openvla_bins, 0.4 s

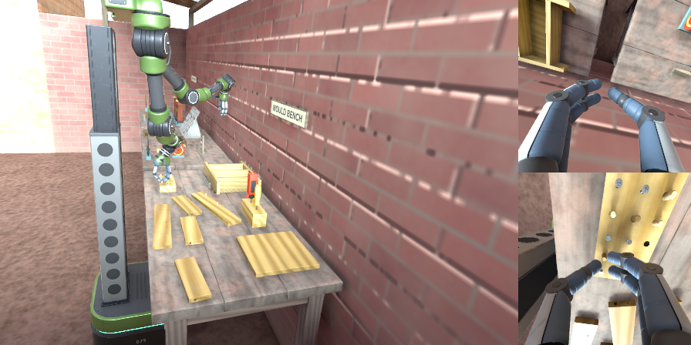R -558 39 1895, -8 95 31, 82 -11 56, 8, tips 0 -13 146, 12 12 147, -12 12 147. L -259 -417 2311, -8 95 31, -51 -31 81, 9, tips 0 13 145, 12 -12 147, -12 -12 146. Base. Camera 745, 8 -95 -31

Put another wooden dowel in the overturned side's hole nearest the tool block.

127 134 130 128 128 128 17 128 128 128 128 128 128 128 128 128 128 128 128 128 128 128 18 128 128 128 128 128 128 128 128 128 128 128 128
